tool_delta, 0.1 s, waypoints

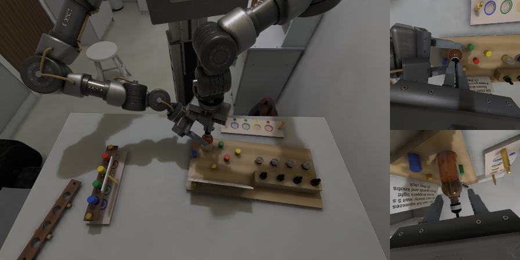R 38 561 340, 78 53 -34, 40 0 92, 56. L 37 509 338, 0 100 0, 92 0 -39, 4. Base. Camera 666, -1 84 54, 100 1 0

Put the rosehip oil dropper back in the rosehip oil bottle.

R527499521499500500500 L500500500500500500496 B500500499
